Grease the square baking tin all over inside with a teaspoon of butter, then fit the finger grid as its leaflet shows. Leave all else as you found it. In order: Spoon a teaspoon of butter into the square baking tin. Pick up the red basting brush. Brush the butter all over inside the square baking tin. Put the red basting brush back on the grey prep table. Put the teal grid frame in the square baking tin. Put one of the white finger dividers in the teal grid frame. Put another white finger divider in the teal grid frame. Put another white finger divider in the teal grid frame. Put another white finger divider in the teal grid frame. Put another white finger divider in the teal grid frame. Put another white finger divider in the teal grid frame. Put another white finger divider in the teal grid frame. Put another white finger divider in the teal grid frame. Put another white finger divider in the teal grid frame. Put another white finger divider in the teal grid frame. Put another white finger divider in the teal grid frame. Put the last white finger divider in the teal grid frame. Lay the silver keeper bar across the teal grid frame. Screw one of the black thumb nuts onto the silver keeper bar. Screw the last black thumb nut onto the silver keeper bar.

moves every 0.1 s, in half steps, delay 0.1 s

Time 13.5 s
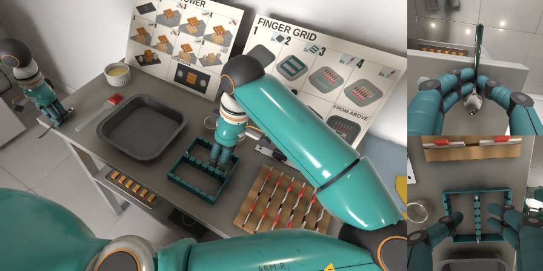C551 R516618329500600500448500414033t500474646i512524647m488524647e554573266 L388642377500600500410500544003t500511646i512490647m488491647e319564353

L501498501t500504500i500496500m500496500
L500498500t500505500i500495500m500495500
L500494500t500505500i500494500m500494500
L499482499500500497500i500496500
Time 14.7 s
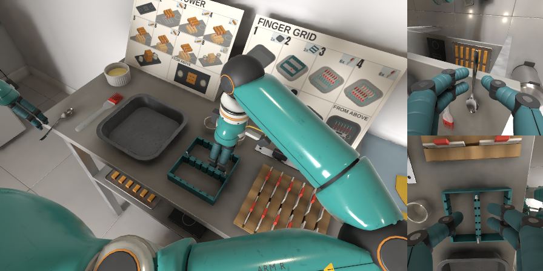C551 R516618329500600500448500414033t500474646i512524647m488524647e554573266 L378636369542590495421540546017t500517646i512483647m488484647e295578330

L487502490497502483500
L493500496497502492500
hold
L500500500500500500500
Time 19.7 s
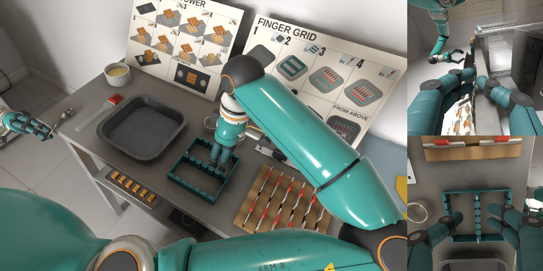C551 R516618329500600500448500414033t500474646i512524647m488524647e554573267 L381647367592500461508598517001t500510646i512492647m488491647e304590348

Lt500496497i500504497m500503498
hold
Lt500494498i500506498m500505498
Li500505499
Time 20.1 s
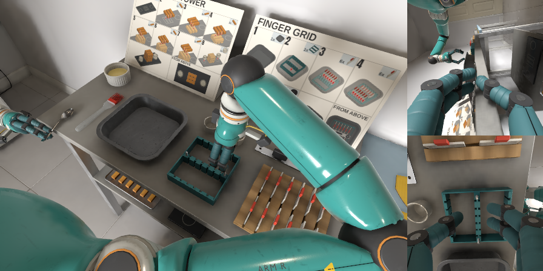C551 R516618329500600500448500414033t500474646i512524647m488524647e554573267 L381647367592500461508598517000t500509645i512493646m488492647e304590348

hold
hold
L500490500t500493497i500506497m500506498
L500476500499500501500t500491496i500509496m500508497
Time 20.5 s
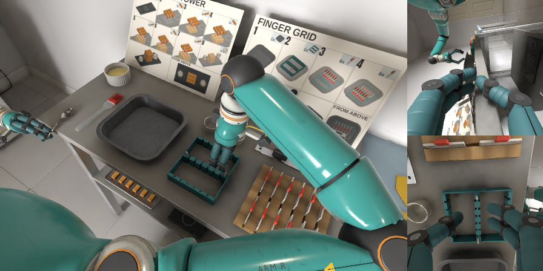C551 R516618329500600500448500414033t500474646i512524647m488524647e554573267 L381647367592500461507598517000t500509646i512493647m488492647e303589347

L500456497492500503500
L501436499484498507500t500490496
L508414506472498511500
L517398517460496514500
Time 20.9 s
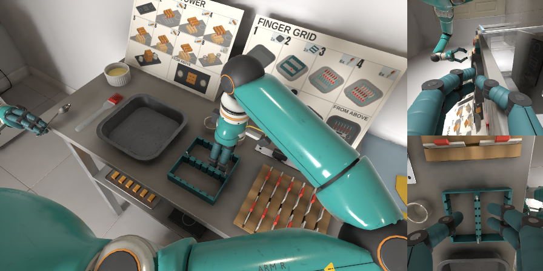C551 R516618329500600500448500414033t500474646i512524647m488524647e554573267 L381638367593500462505599511000t500508646i512493647m488493647e300586343

L535408541453496518500
L552426564448494518500
L564440581446492517500
L566446589445492518500e548484557
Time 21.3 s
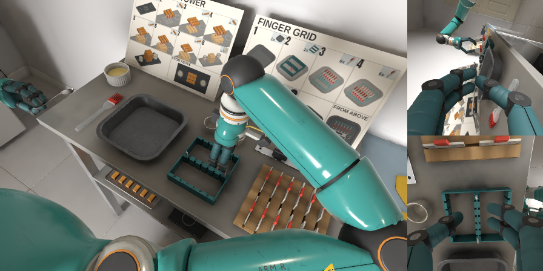C551 R516618329500600500448500414033t500474646i512524647m488524647e554573266 L389619375594500466492597478000t500508646i512493647m488493647e299582340

L568450593445494518500
L569452598446492520500
L571458605446492520500
L569462606448492518500
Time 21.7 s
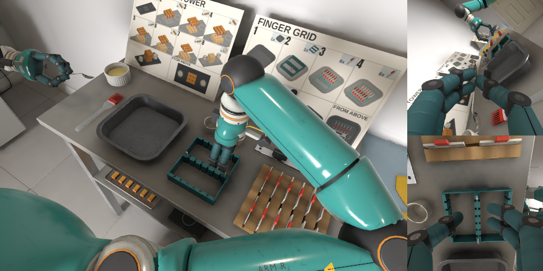C551 R516618329500600500448500414033t500474646i512524647m488524647e554573267 L406606399596501471480575436000t500508646i512493647m488493647e316578357

L564472598453492516500
L552482583460492514500e579500545
L534502554475494508500e555506530
L516520527487496504500e531508517
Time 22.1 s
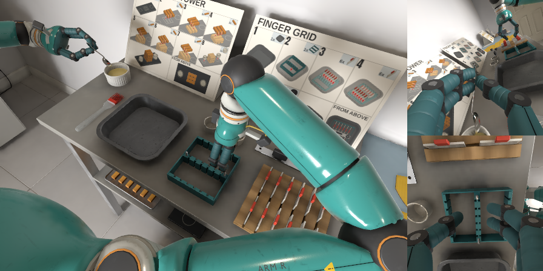C551 R517618329500600500448500414033t500474646i512524647m488524647e554573267 L418600418597503475477548415000t500508646i512493647m488493647e333578367

L503520511e511506506
Le500504500
L500502500
hold
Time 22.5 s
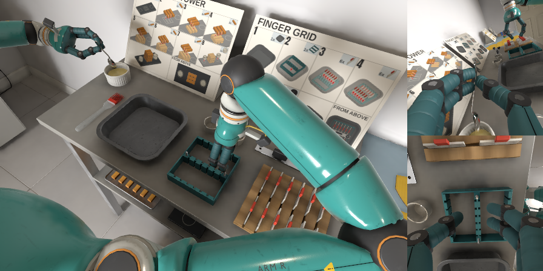C551 R516618329500600500448500414033t500474646i512524647m488524647e554574267 L419603420597503476477545413000t500508646i512493647m488493647e335579368

L500502500
L497518497
L494534494
L493540493
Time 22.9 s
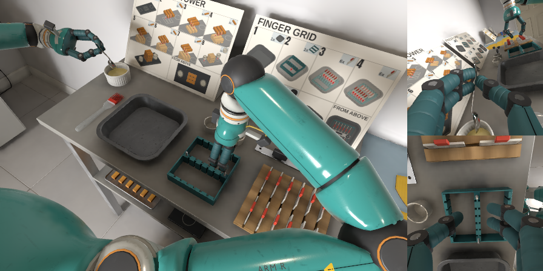C551 R517618329500600500448500414033t500474646i512524647m488524647e554574267 L419606420597503476477545413000t500508646i512493647m488493647e334580368

L496540493504500499500
L499538493507500499500
L500538492510500499500
L500532489520500497500
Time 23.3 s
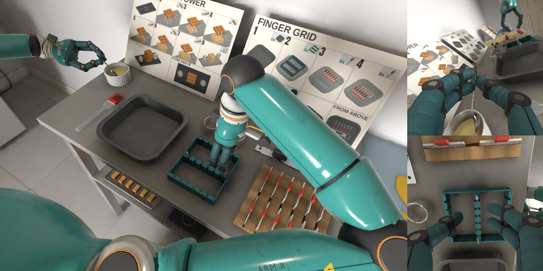C551 R516618329500600500448500414033t500474646i512524647m488524647e554574267 L418614418597503476478548415000t500508646i512493647m488493647e333584369

L497528489531500494500
L497526489537500494500
L497526492537500494500
L499526493538500493500
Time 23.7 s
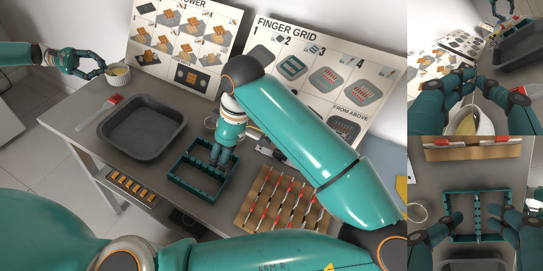C551 R516618329500600500448500414033t500474646i512524647m488524647e554574267 L418621416597505477480567429000t500508646i512493647m488493647e331587368

L500530497540500494500e497508500
L501530504540498494500e501512501
L501530507538500493500e506514503
L500522500538500493500e497512500
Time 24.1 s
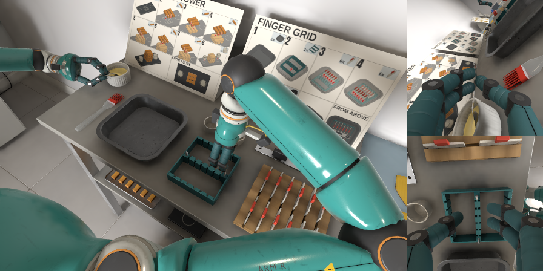C551 R516618329500600500448500414033t500474646i512524647m488524647e554573266 L418628416598507479484588455000t500508646i512493647m488493647e330590368

L499510493540500494500
L497502489538500496500t500490495m500506498
L499494487534500494500
L499490487527500496500
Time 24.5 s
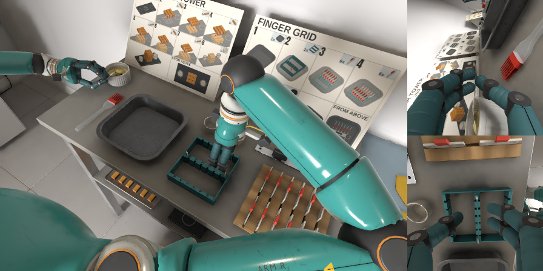C551 R516618329500600500448500414033t500474646i512524647m488524647e554574267 L418629414598508481488597478000t500508646i512493647m488493647e328591367

L499482490517500497500
L497472492
L497468492
L499478496
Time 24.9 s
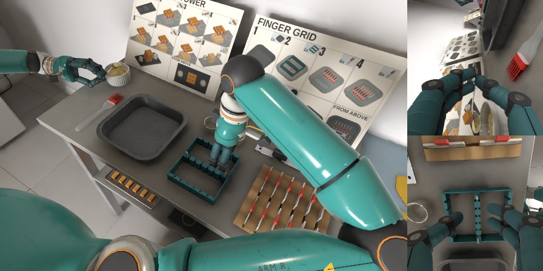C551 R516618329500600500448500414033t500474646i512524647m488524647e554574267 L417625412598508482489599489000t500508645i512493647m488493647e324589365

L501492499
hold
L500500500
hold
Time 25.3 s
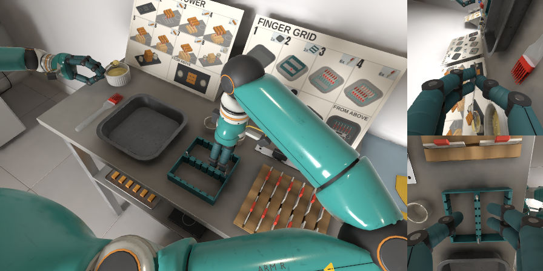C551 R516618329500600500448500414033t500474646i512524647m488524647e554574267 L417623412598508482489599488000t500508645i512493647m488493647e323587364

hold
hold
hold
hold
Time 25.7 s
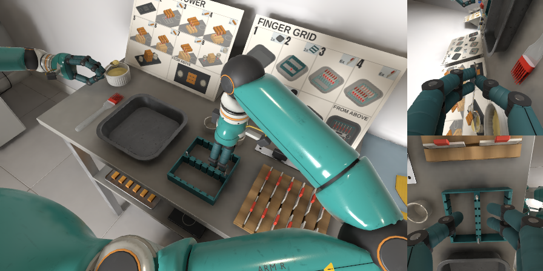C551 R516618329500600500448500414033t500474646i512524647m488524647e554574267 L417623412598508482489599488000t500508645i512493647m488493647e323587364

hold
L508494486497502500500
L518490467492506500500
L531482446483510500500
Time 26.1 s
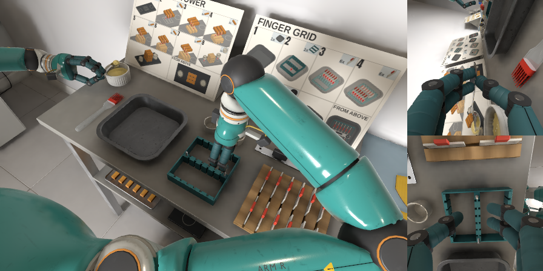C551 R516618330500600500448500414033t500474646i512524647m488524647e554574267 L419622410598508481489599487000t500508645i512493647m488493647e323587364

L541476431480512500500
L548474421477514500500e504480499
L550474419476516501500
L550476419475518500500
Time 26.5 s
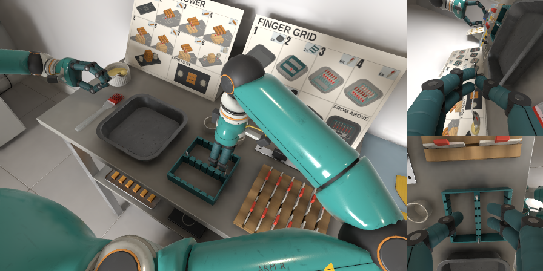C551 R516618329500600500448500414033t500474646i512524647m488524647e554574267 L428617394595504471487595472000t500508645i512493647m488493647e323584363

L551476421475516500500
L552476422475516500500
L552478425476516501500
L552484439469514506500e537490517
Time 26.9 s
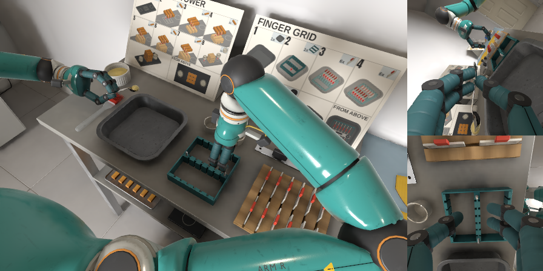C551 R516618329500600500448500414033t500474646i512524647m488524647e554574267 L439612376591498459483588456000t500508645i512493647m488493647e326582365

L554490458462510513500e545490520
L554500486456506521500m500508497
L548510509455502525500
L541514518459500524500
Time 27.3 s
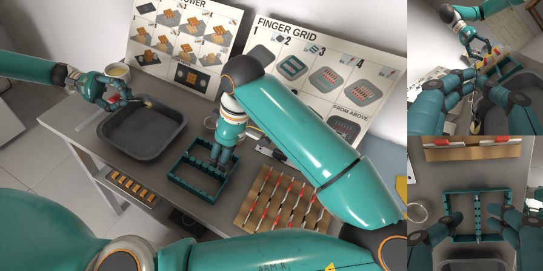C551 R517618329500600500448500414033t500474646i512524647m488524647e554573267 L451610369589495454470569434000t500508645i512493647m488493647e335581369

L534514520466500520500
L524512516475500514500
L514508508484500510500
L507504504
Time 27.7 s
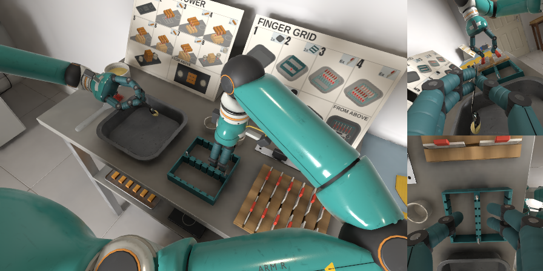C551 R517618329500600500448500414033t500474646i512524647m488524647e554573267 L458613373589497455461546420000t500508645i512493647m488493647e345581372

L501500501499498501500
L500500500
hold
hold
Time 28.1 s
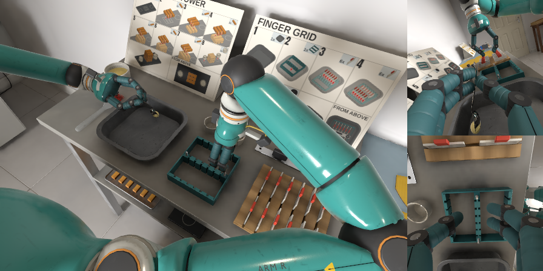C551 R516618329500600500448500414033t500474646i512524647m488524647e554573266 L458614373590497456462545419000t500508645i512493647m488493647e345581372

hold
hold
L497508500494500503500
L496516499489500506500
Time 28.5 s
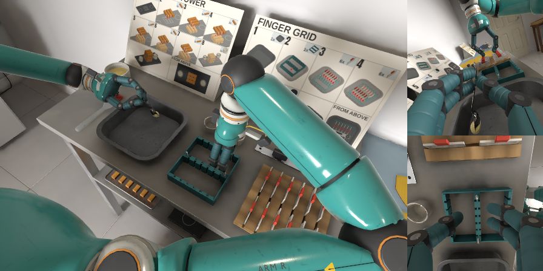C551 R516618329500600500448500414033t500474646i512524647m488524647e554573266 L458614373590497456462545419000t500508645i512493647m488493647e345581372

L493520493487498507500
L489520486490498507500
L484516479
L482510473
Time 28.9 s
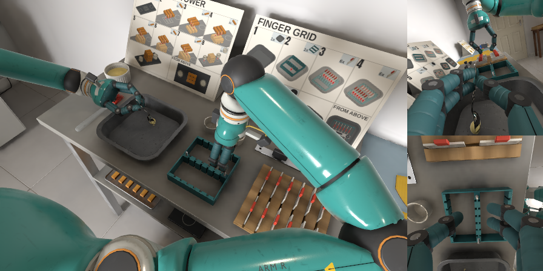C551 R516618329500600500448500414033t500474646i512524647m488524647e554573266 L456618371590498457461536415000t500508645i512493647m488493647e343582372

L480504469e480492492
L480500466
L480498466
L480498466
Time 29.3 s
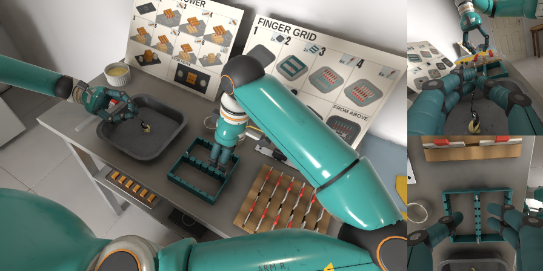C551 R517618329500600500448500414033t500474646i512524647m488524647e554574267 L452619364590498457461536415000t500508645i512493647m488493647e338581370

L480500466
L482498467500502500500
L483482477501502499500
L484466490506502497500
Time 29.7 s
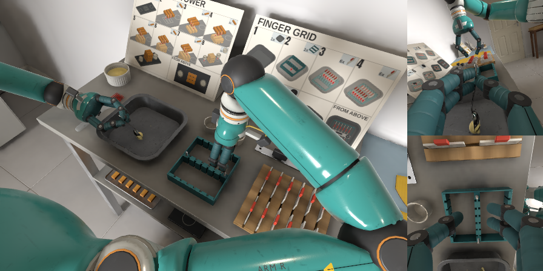C551 R516618329500600500448500414033t500474646i512524647m488524647e554574267 L447618357590498456460536416000t500508645i512493647m488493647e333581368

L480464503514500492500
L475468511523500486500
L477476511521500487500
L484484510516500490500
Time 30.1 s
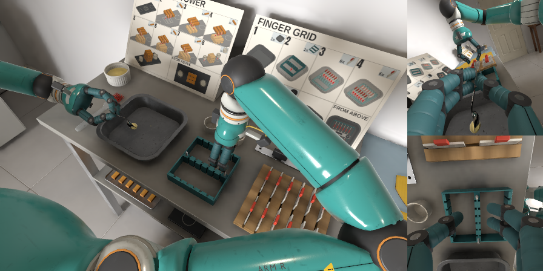C551 R516618329500600500448500414033t500474646i512524647m488524647e554574267 L443611358590497456463549421000t500508645i512493647m488493647e327578364

L492492506
hold
hold
hold
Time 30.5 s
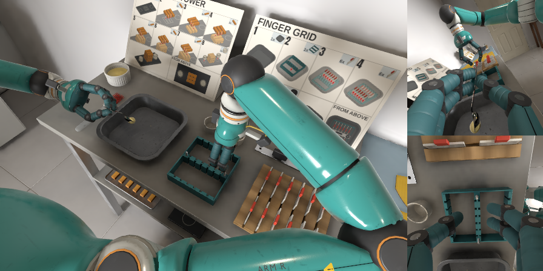C551 R517618329500600500448500414033t500474646i512524647m488524647e554574267 L441609359590496456465554423000t500508645i512493647m488493647e325578363

hold
hold
Lt500491496i500507497m500508496
hold
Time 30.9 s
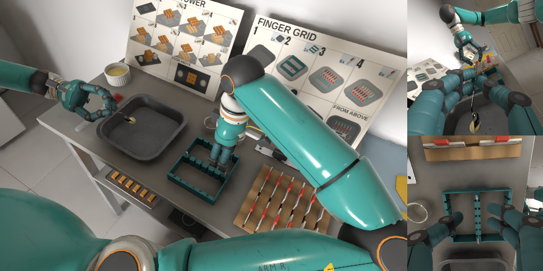C551 R516618329500600500448500414033t500474646i512524647m488524647e554574267 L441609359590496456465554423000t500508645i512493647m488493647e325578363

hold
hold
hold
hold
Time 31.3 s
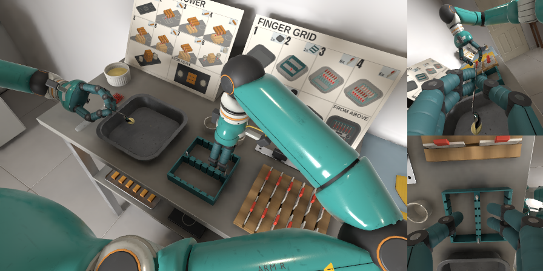C551 R516618329500600500448500414033t500474646i512524647m488524647e554574267 L441609359590496456465554423000t500508646i512493647m488493647e325578363

hold
hold
hold
hold
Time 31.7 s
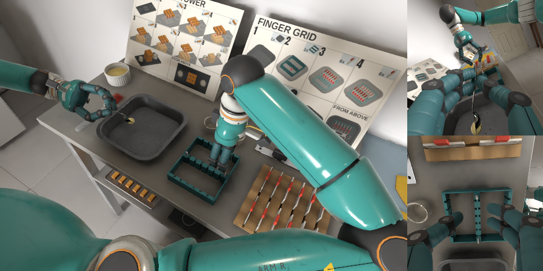C551 R516618329500600500448500414033t500474646i512524647m488524647e554574267 L441609359590496456465554423000t500508646i512493647m488493647e325578363

hold
hold
hold
L513502521494500503500
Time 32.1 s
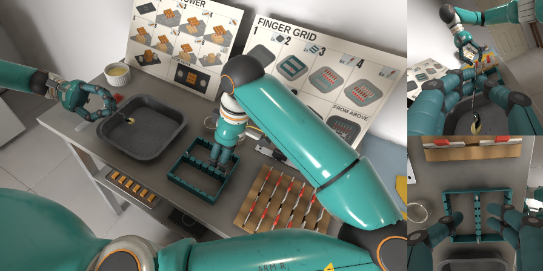C551 R516618329500600500448500414033t500474646i512524647m488524647e554574267 L441609359590496456465554423000t500508646i512493647m488493647e325578363

L527506547487500507500e541496521
L538512566483500511500e559494528
L544514575482500513500
L535522561484500510500
